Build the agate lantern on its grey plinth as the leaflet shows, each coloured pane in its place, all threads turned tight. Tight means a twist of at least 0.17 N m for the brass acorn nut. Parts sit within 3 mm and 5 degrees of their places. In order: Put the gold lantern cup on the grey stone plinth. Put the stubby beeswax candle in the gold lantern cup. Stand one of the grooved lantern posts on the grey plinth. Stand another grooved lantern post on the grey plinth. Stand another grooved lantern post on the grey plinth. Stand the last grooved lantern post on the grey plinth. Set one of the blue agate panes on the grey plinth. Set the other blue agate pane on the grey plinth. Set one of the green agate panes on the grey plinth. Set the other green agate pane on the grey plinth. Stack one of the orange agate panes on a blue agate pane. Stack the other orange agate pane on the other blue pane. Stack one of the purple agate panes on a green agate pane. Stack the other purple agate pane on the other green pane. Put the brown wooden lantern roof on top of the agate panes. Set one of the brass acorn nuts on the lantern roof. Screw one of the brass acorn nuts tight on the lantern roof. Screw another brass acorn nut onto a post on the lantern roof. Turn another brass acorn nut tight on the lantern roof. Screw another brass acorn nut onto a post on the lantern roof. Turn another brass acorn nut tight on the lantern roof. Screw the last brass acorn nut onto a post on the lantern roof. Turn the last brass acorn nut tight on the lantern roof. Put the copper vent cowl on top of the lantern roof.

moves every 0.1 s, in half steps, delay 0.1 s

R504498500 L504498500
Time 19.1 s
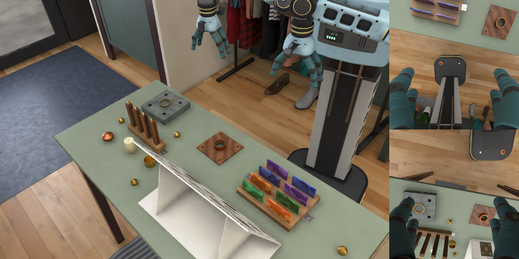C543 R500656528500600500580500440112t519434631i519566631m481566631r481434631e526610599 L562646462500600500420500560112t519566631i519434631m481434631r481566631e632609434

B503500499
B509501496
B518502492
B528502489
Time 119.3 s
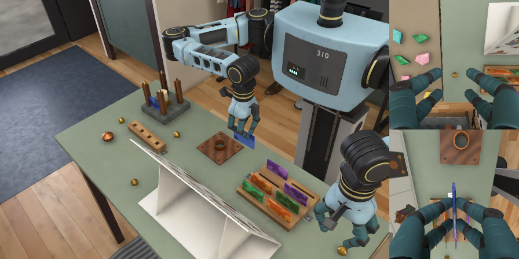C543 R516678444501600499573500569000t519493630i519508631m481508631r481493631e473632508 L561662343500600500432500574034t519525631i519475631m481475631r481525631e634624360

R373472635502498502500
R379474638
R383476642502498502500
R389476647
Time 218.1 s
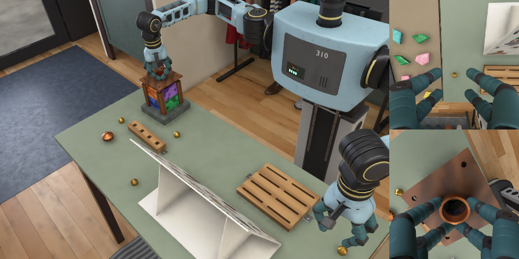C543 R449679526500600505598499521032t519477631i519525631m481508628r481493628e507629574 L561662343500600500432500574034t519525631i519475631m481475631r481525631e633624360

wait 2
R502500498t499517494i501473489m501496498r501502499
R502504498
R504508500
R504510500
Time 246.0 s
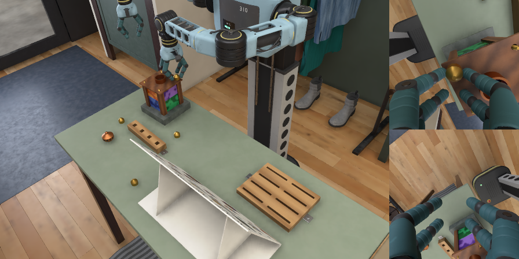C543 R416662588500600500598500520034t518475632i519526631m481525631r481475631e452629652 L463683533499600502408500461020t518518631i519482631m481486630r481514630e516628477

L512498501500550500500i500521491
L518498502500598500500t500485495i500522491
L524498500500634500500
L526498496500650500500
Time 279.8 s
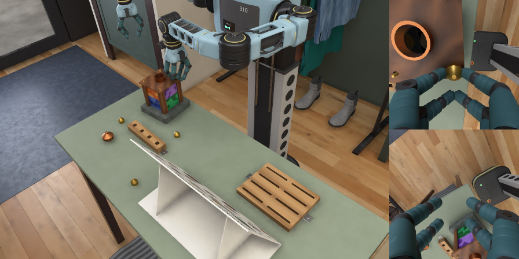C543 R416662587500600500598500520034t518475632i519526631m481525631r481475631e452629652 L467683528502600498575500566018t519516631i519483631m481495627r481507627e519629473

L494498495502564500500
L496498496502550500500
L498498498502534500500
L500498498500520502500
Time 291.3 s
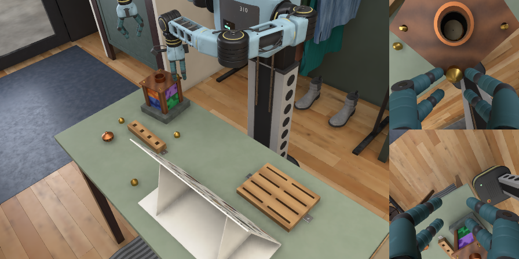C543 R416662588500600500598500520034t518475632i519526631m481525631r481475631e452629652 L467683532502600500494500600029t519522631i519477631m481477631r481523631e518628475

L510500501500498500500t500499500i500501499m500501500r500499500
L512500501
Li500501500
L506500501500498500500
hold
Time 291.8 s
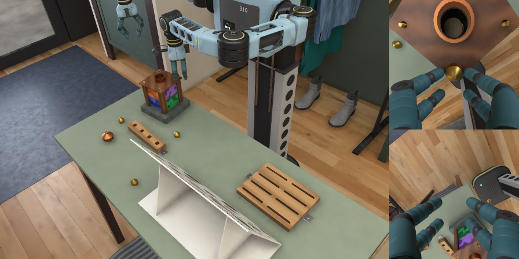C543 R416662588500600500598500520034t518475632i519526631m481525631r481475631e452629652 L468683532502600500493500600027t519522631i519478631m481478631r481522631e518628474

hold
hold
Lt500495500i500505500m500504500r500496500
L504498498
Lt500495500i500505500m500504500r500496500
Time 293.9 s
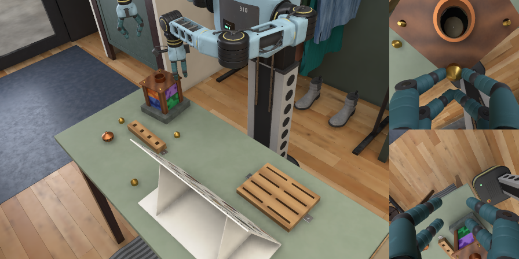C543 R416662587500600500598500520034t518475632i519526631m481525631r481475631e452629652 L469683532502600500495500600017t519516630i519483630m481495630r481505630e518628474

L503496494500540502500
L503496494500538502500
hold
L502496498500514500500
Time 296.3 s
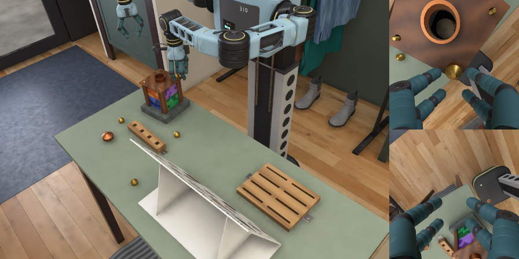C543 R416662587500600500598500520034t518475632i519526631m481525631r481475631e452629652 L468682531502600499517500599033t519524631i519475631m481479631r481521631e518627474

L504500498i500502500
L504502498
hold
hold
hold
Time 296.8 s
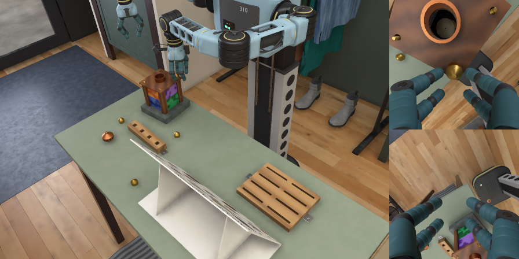C543 R416662588500600500598500520034t518475632i519526631m481525631r481475631e452629652 L469683531502600499517500599030t519523631i519477631m481477631r481523631e518628474

R509496489500488500500 L504490500t500507500i500493500m500493500r500507500
R514496473500474500500 L508478499t500518500i500481500m500481500r500519500
R527494444500446500500 L525464492t500524500i500476500m500475500r500525500
R540492415500418500500 L546452484m500480500r500520500
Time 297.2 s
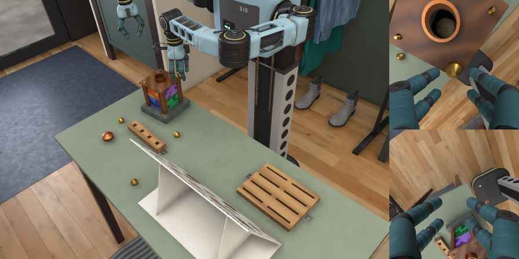C543 R417662585500600500596500528034t518475632i519526631m481525631r481475631e451629651 L469681531502600499517500599050t519534631i519468631m481468631r481532631e519627474

R552492390500392500500 L573446472500500502500
R560494373500376500500 L596444464i500495500
R564498365500368500500 L610446460
R567500361498364500500e434502384 L620450457500500500500
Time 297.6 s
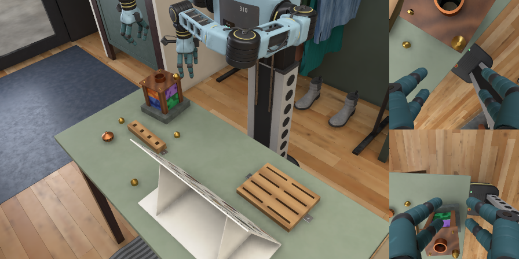C543 R425661568500600501564499577034t518475632i519526631m481525631r481475631e442629641 L480673527500600500517500599079t519548631i519453631m481452631r481548631e524624467

R567504361498362500500e441502372 L622454457
R567508359498360500500e451498369 L622458457
R567516359498360500500e460506360 L614466460500500498500
R565520359498360500500 L600472465
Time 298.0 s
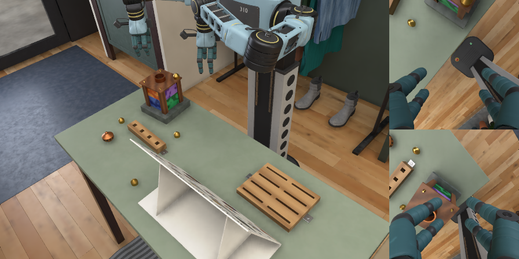C543 R436662543500600501482499598034t518475632i519526631m481525631r481475631e430629615 L501665519499600500517500599079t519548631i519452631m481452631r481548631e540620454

R567528359498360500500 L575480475
R567538359498360500500 L554486483
R565548359498362500500e510494364 L531492491e521500492
R565560361498362500500 Le510504495
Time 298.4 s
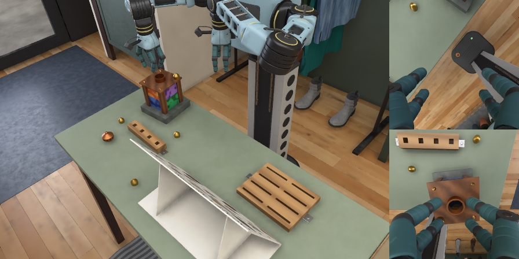C543 R447668520500600502418499557034t518475632i519526631m481525631r481475631e429631591 L511662515499600500517500599079t519548631i519452631m481452631r481548631e548619450

R560578367496366500500
R557594375496374500500
R550616390496390500500
R542634409496408500500
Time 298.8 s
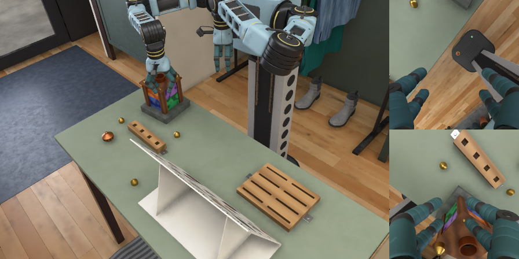C543 R455680501500600502400500497034t518475632i519526631m481525631r481475631e433632576 L511662515500600500517500599079t519548631i519452631m481452631r481548631e548620450

R530644436496434500500
R517642461496458502500
R510616483
R503584494
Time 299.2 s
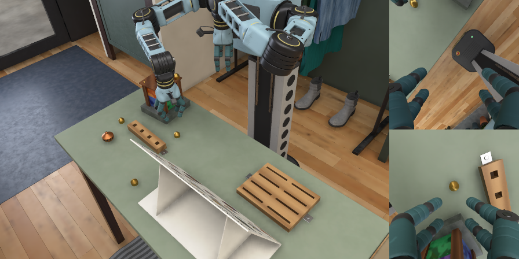C543 R460704490500600502408501461034t518475632i519526631m481525631r481475631e440643563 L512662515500600500517500599079t519548631i519452631m481452631r481548631e548620450

R500550500
hold
R500510502498500500500
hold
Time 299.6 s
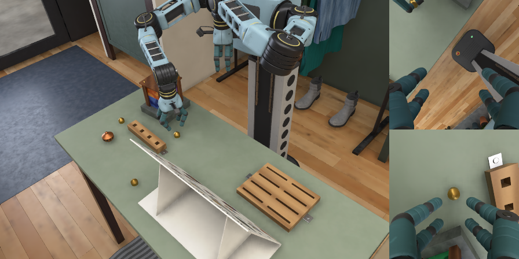C543 R460710490500600500408500460034t518475632i519526631m481525631r481475631e441646563 L511662515500600500517500599079t519548631i519452631m481452631r481548631e548620450

hold
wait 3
R502498504
L500498504
hold
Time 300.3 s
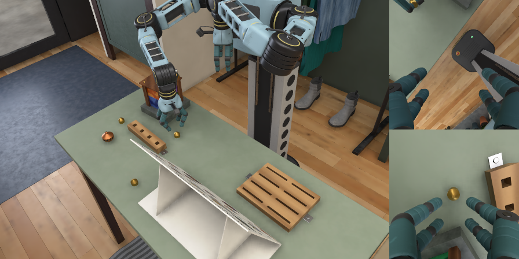C543 R460710490500600500408500460034t518475632i519526631m481525631r481475631e440646564 L511662515500600500517500599079t519548631i519452631m481452631r481548631e548620450

hold
hold
L502500502
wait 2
R500510504
R500524504
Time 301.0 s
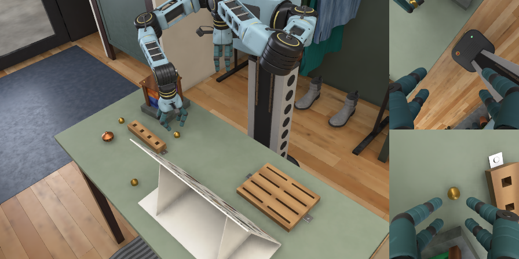C543 R460710490500600500408500460034t518475632i519526631m481525631r481475631e440646564 L511662515500600500517500599079t519548631i519452631m481452631r481548631e547620450

R500540504
R502548504
R502544504
R502534504
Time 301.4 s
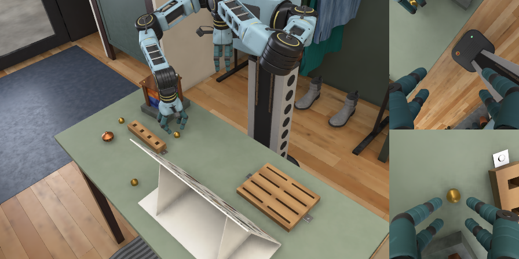C543 R460716491500600500408500460034t518475632i519526631m481525631r481475631e441648564 L511662515500600500517500599079t519548631i519452631m481452631r481548631e547620450

R502520502
R502512502t500507500i500493500m500494500r500506500
Rt500503499i500497499m500497499r500502499
R502504502t500507498i500491498m500491498r500509498
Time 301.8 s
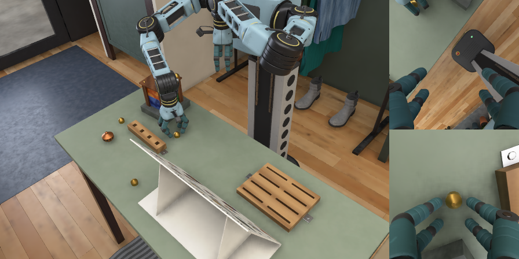C543 R460720491500600500408500460032t518476632i519525631m481524631r481476631e442650564 L511662515500600500517500599079t519548631i519452631m481452631r481548631e547620450

Rt500506500i500495500m500495500r500505500
Rt500504500
Rt500498501i500502501m500497501r500503501
R500500500t500497500m500496501r500504501
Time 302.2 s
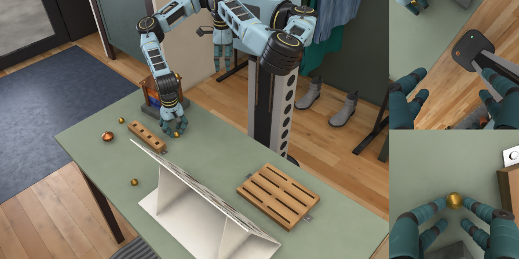C543 R460721491500600500408500460021t518482631i519520631m481517631r481482631e442650564 L511662515500600500517500599079t519548631i519452631m481452631r481548631e547620450

Rt500505498i500493497m500495498r500505498
Rt500511496i500485495m500489495r500511495
Rt500516495i500479492m500483492r500516492
R502498502t500513495i500480492m500486493
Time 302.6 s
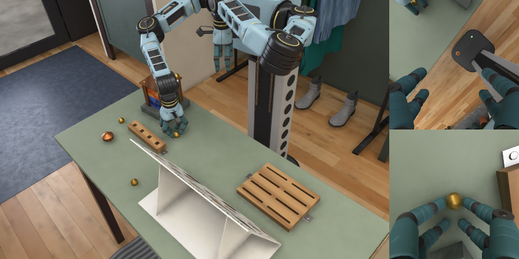C543 R460721491500600500408500460019t518483630i519518631m481510629r481490629e442650564 L511662515500600500517500599079t519548631i519452631m481452631r481548631e547620450

Ri500480492m500491496
Rr500507497
Rt500512496m500493497
hold
hold
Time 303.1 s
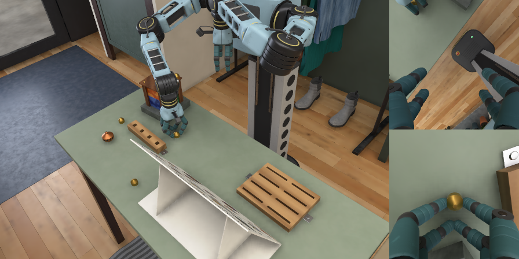C543 R460721491500600500408500460018t518484630i519518631m481506627r481494627e442650564 L511662515500600500517500599079t519548631i519452631m481452631r481548631e547620450

R502484502
R502464502
R502428502
R500396502
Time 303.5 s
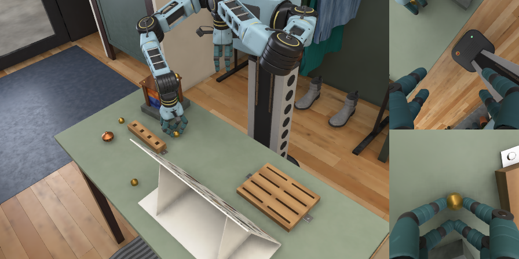C543 R460719491500600500408500460018t518484630i519518631m481506627r481494627e441649564 L511662515500600500517500599079t519548631i519452631m481452631r481548631e547620450

R497366506500498500500
R497348516500494500500
R491342537500484500500
R482348565502472500500
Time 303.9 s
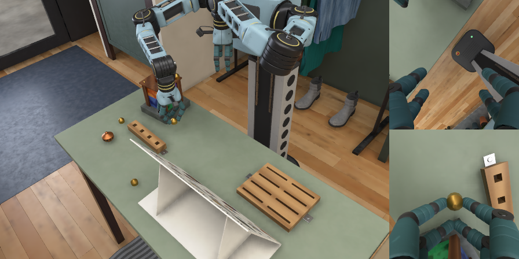C543 R459700491500600500409500459018t518484630i519518631m481506627r481494627e438641565 L511662515500600500517500599079t519548631i519452631m481452631r481548631e547620450

R473370596502458500500
R465394621502448500500
R459422641502438500500
R454448653502434500500
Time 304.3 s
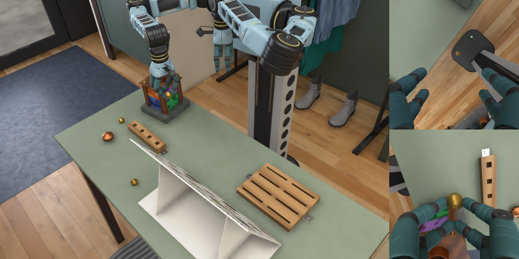C543 R456679504500600499418499442018t518484630i519518631m481506627r481494627e432632577 L511662515500600500517500599079t519548631i519452631m481452631r481548631e548620450

R454474661504430500500
R453494663504430500500
R456512653504432500500
R462526635504440498500
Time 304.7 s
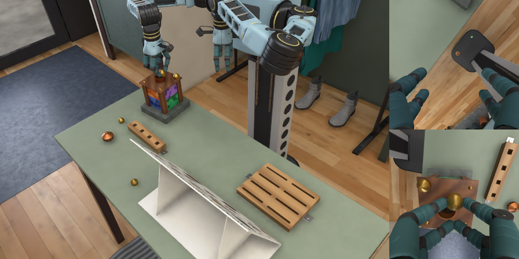C543 R448672528499600498445498416018t518484630i519518631m481506627r481494627e428631602 L511662515500600500517500599079t519548631i519452631m481452631r481548631e548620450

R473532600504454498500
R484532567504470500500
R493522536
hold
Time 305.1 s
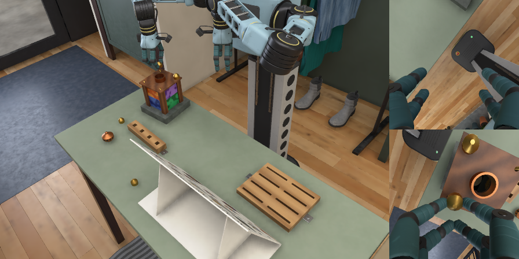C543 R442677546500600499470499404018t518484630i519518631m481506627r481494627e432633622 L511662516500600500517500599079t519548631i519452631m481452631r481548631e548620450

R499504506502498500500
R502500502
hold
hold
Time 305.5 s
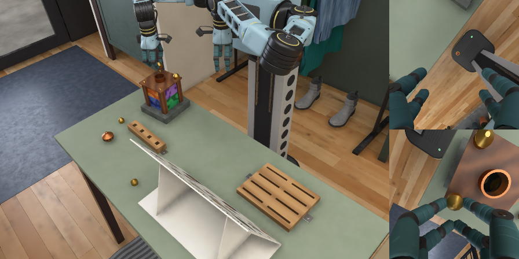C543 R442679548500600500473500404018t518484630i519518631m481506627r481494627e433633624 L511662515500600500517500599079t519548631i519452631m481452631r481548631e548620450

hold
hold
hold
R504498498
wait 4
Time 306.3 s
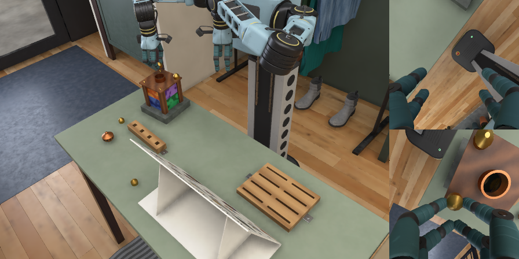C543 R442679548500600500473500404018t518484630i519518631m481506627r481494627e433633623 L511662515500600500517500599079t519548631i519452631m481452631r481548631e547620450

R504504500
R504508500
R504512502
R502512502
R502512502
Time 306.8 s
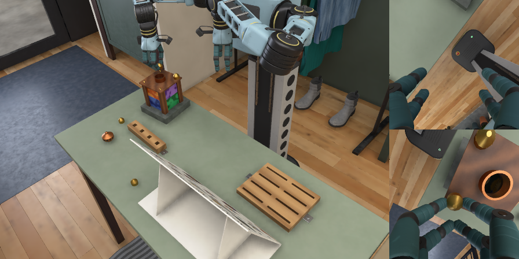C543 R442680548500600500473500404018t518484630i519518631m481506627r481494627e433633623 L511662515500600500517500599079t519548631i519452631m481452631r481548631e547620450

R502510500
R504508500
R504508500
R504506500
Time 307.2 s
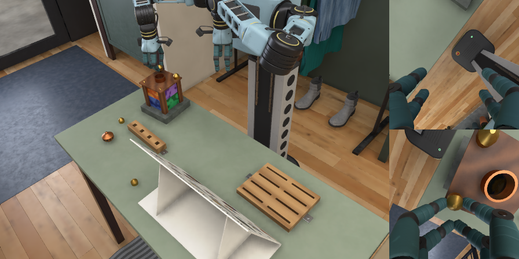C543 R442682548500600500473500404018t518484630i519518631m481506627r481494627e433634624 L511662515500600500517500599079t519548631i519452631m481452631r481548631e547620450

R502504500
R502502500
hold
hold
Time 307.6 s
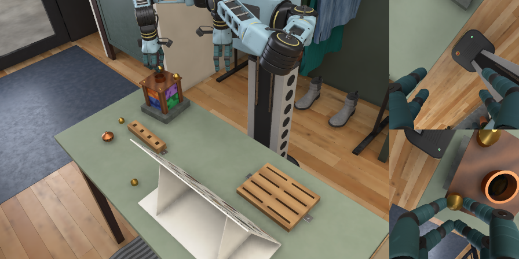C543 R442683548500600500473500404018t518484631i519518631m481506627r481494627e433634624 L511662515500600500517500599079t519548631i519452631m481452631r481548631e547620450

R507498507500544502500i500479491m500492496r500508496
R511498513502590502500
R517498516502626502500t500513495i500478491r500509496
R521498516502640502500e501492506
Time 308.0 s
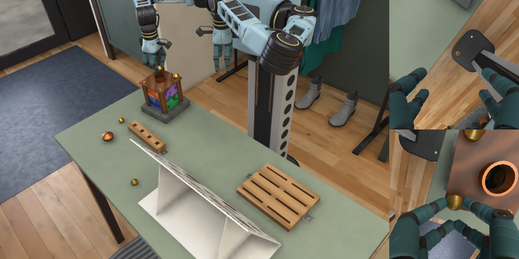C543 R443683549499600501448500415018t518484631i519518631m481506627r481494627e433634624 L511662515500600500517500599079t519548631i519452631m481452631r481548631e547620450

R523498512502646500500
R525498508500646500500
R524498504500648500500
R524498500500648500500
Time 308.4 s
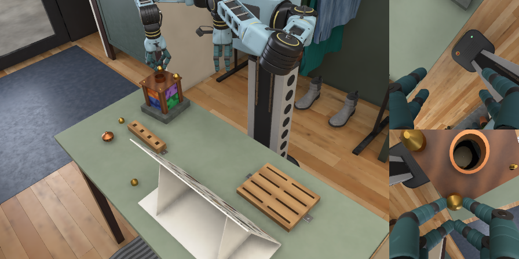C543 R446683551500600502401500488018t518484631i519518631m481506627r481494627e434634625 L511662515500600500517500599079t519548631i519452631m481452631r481548631e547620450

R525498494500648500500
R523498490500648500500
R521498486500648500500
R518498483500646500500e494498481
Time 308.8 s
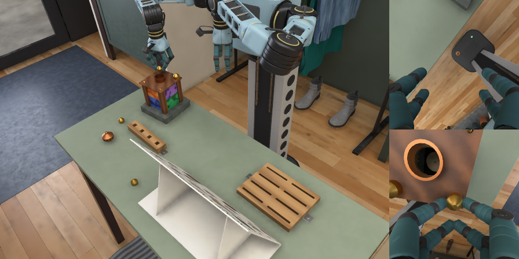C543 R450683550501600501424500565018t518484631i519518631m481506627r481494627e433634623 L511662515500600500517500599079t519548631i519452631m481452631r481548631e547620450

R514498479500646500500e492498477
R510498479500648500500e492494481
R504498478500648500500
R500498480500640500500
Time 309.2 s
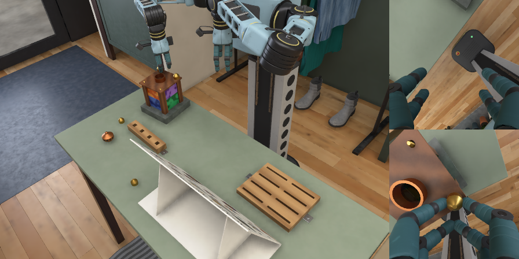C543 R451683547502600500485500599018t518484631i519518631m481506627r481494627e432634621 L511662515500600500517500599079t519548631i519452631m481452631r481548631e547620450

R499498484500602500500
R501498494500552502500t500510497i499484494m500494497r500506497
R503498506500476502500t500503499i500494498m500498499r500502499
R505498516500412500500t500499500i500501500m500501500r500499500
